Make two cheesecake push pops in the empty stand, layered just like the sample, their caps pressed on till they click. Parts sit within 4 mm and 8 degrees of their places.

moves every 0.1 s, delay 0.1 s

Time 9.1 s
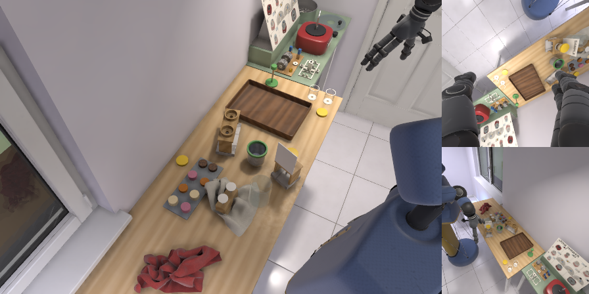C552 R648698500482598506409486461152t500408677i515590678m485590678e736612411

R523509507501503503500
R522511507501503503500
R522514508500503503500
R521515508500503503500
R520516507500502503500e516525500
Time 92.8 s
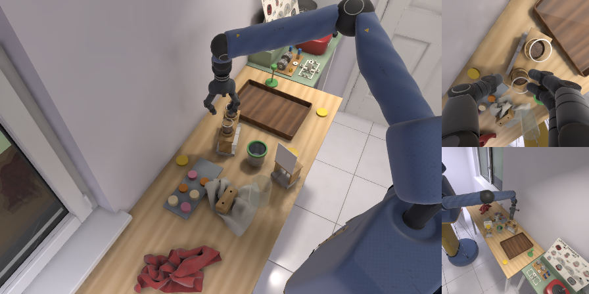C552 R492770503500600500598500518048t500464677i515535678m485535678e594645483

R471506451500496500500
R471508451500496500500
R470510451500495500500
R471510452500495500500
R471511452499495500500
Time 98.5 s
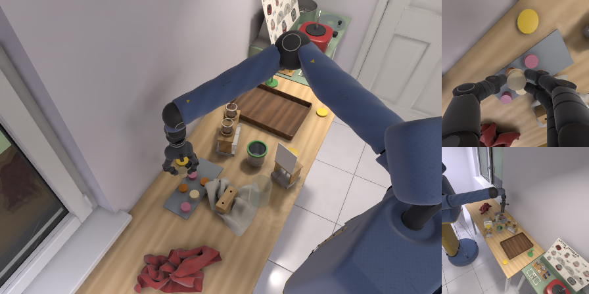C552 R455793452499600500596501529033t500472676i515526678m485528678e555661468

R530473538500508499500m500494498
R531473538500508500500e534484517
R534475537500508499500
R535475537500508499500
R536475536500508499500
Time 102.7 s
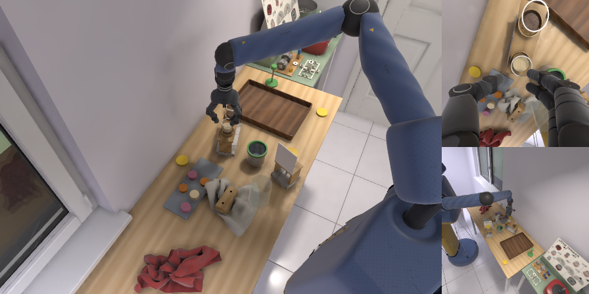C552 R495771490500600500600500496046t500465677i515533678m485534678e596646484

R460508458t500499500
R459510459
R461512460e458512485
R463514459
R466516456
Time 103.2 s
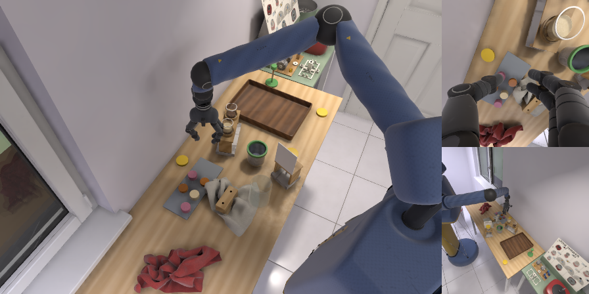C552 R474777470501600500600499496048t500464677i515534678m485534678e574652477

R471519454
R480523453
R488526451
R496530452
R503532455e484522495
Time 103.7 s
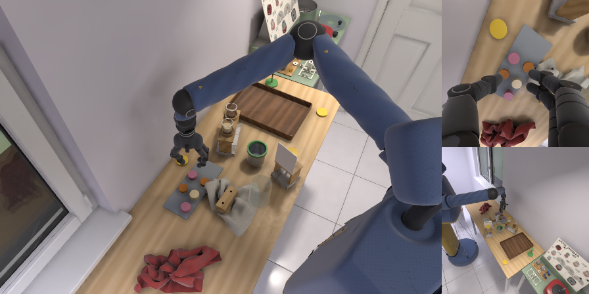C552 R462789446500600500600500496048t500464677i515534678m485534678e558662471

R506534463500500501500e488522497
R507532473
R505527484
R502519492
R500512497
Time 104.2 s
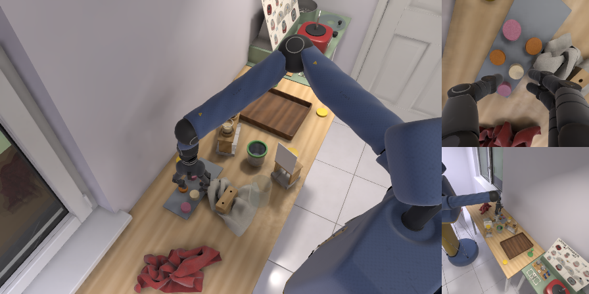C552 R464805432500600500600500496048t500464677i515534678m485534678e554671470

R500508498
R500504499
R500502499
hold
hold
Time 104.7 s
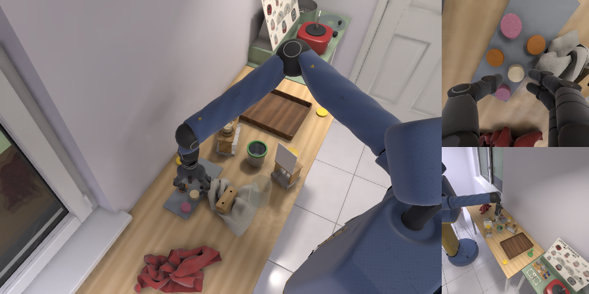C552 R464809432500600500600500496048t500464677i515534678m485534678e554673470

hold
R499507499
R499516499
R499520499
R500516499
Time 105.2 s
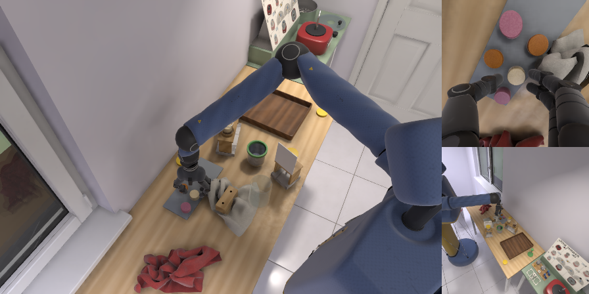C552 R464814432500600500600500496048t500464677i515534678m485534678e552677470

R500509499
R501504499
hold
hold
hold
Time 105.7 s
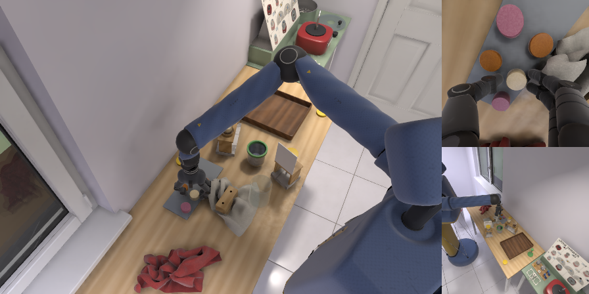C552 R464817432499600500600501496048t500464677i515534678m485534678e552679470

Rt500504500i500497500m500496500
Rt500511500i500489500m500489500
Rt500503499i500498500m500498499
Rt500502500i500499500m500498500
Rt500501500i500500501m500499500
Rt500505500i500496500m500496500
Rt500508498i500494499m500494499
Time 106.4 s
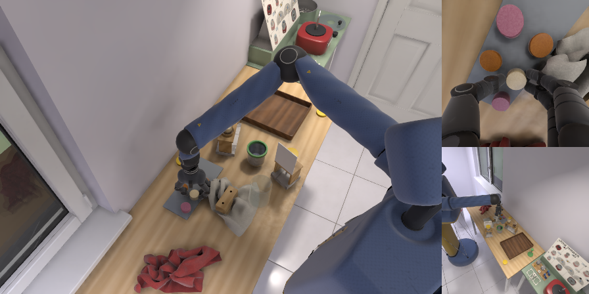C552 R464817432499600500600501496036t500471677i515529678m485529678e552679470

hold
R499498499m500494499
R499492499t500506498i500495498m500493498
R500485499
R500474501501501499500t500507498i500495499
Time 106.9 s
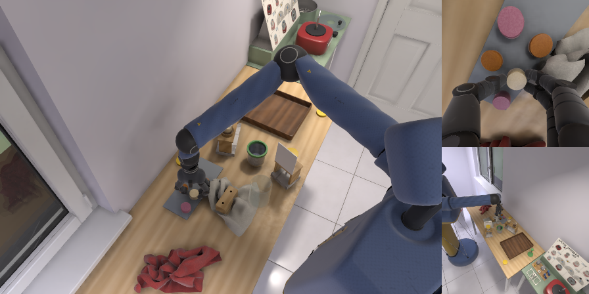C552 R464815432499600500600501496033t500472676i515527677m485527678e553677470

R498465504500502499500
R495456511500503500500e507472500
R495454520500504500500
R495455528500504499500
R496459534500504499500
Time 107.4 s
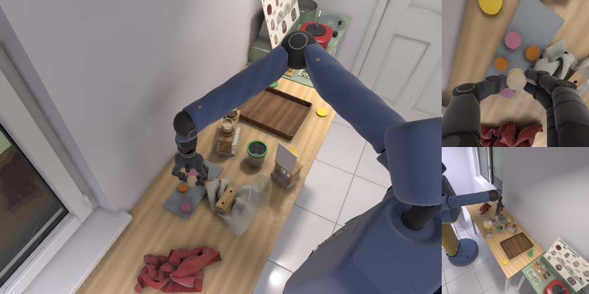C552 R462794441500600500599500490033t500472676i515527678m485527678e558663471

R499463538500504500500
R503467541500504500500
R509470544500504500500
R513473544501504499500
R518477544501504499500
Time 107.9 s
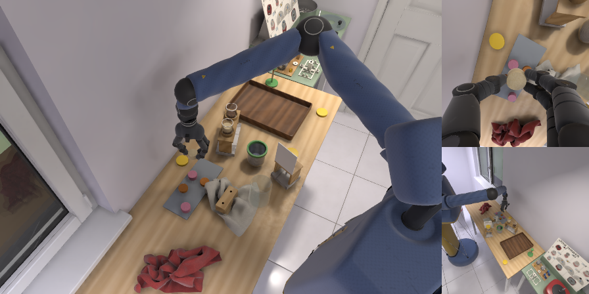C552 R466777463500600500598500483033t500472676i515527678m485527678e568654475

R521480543500504500500e524489510
R525483543500504500500
R528484541501504500500
R531486540501504499500
R532488540501505499500
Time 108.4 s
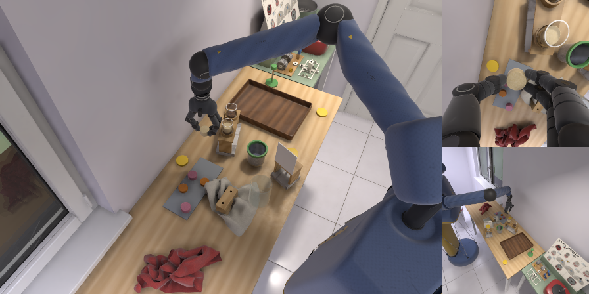C552 R480768486500600500597500475033t500472676i515527678m485527678e584649481

R532490540500504500500
R532491540500504500500e528497509
R532493541501504499500
R530494541501504499500
R525495538500504500500
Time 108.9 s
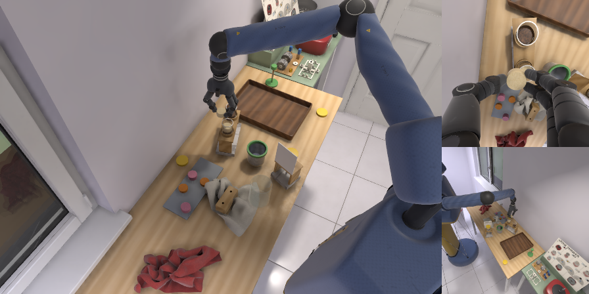C552 R497765508501600500595500468033t500472676i515527678m485527678e600647485

R520496534500503500500
R513498524501502500500
R508499515
R504501507501501499500
R501503501
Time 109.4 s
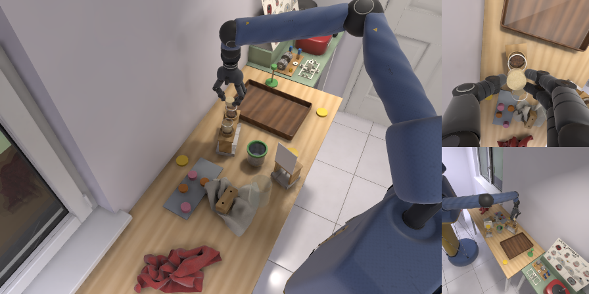C552 R505765520501600500594500465033t500472676i515527678m485527678e605648487

R500503498
R500501498
R500500498
R500500498
hold
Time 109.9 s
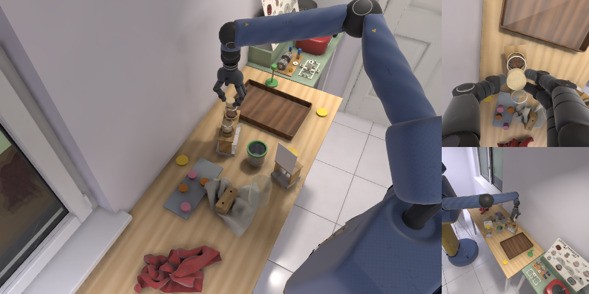C552 R505766520501600501594499465033t500472676i515527678m485527678e604649487

hold
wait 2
R501505503
R503511507
R504516509
R503515507500500501500
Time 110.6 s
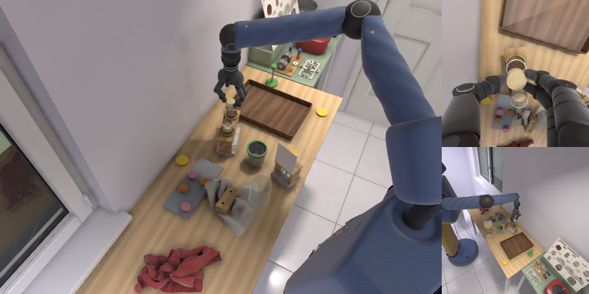C552 R506771523501600501593499465033t500472676i515527678m485527678e604652488

R501513503
R500509499
R499504497e495504500
hold
R500498498
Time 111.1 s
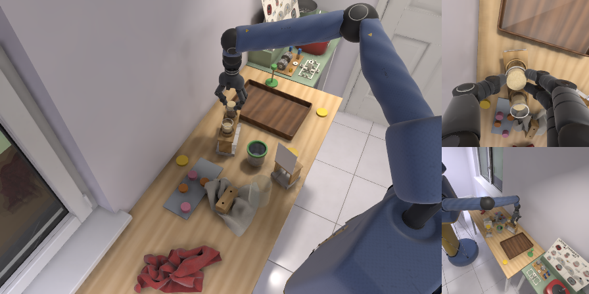C552 R506776524500600500594500465033t500472676i515527678m485527678e604654489

hold
Rt500506499i500497500m500495499
R500498499t500502500i500499500m500498500
Rt500499500i500501500m500501500
R499497498t500498500i500502500m500502500
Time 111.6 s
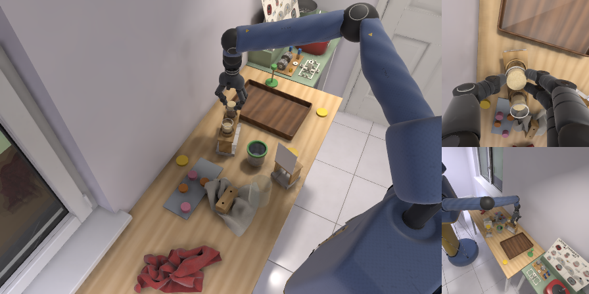C552 R506776524500600500594500465034t500471677i515528678m485528678e604654489

Rt500497500i500503500m500503500
Rt500496500i500504500m500504500
Rt500495500i500505500m500505500
Rt500496500
hold
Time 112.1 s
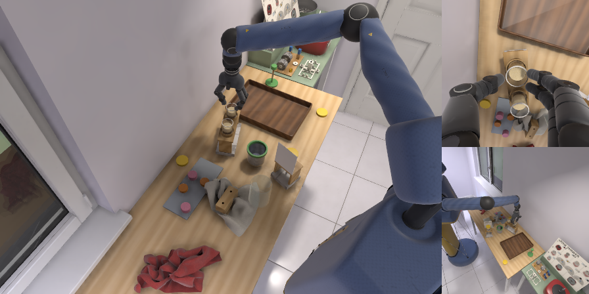C552 R506775524500600500594500465046t500465677i515533678m485534678e604654489

hold
Rt500499500
hold
R500496498
R500489498
R497482497
R485482490
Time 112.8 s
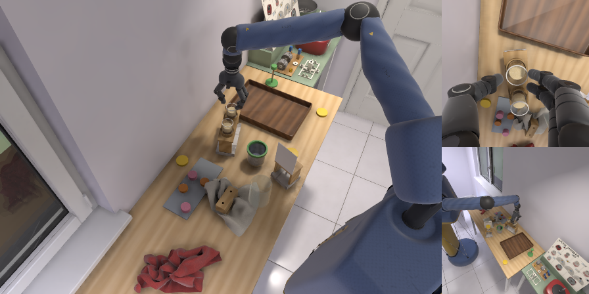C552 R506772524500600500594500465048t500464677i515534678m485535678e605652488

R472486481
R461495474
R456504469
R458511466e459511489
R461513464e462512489
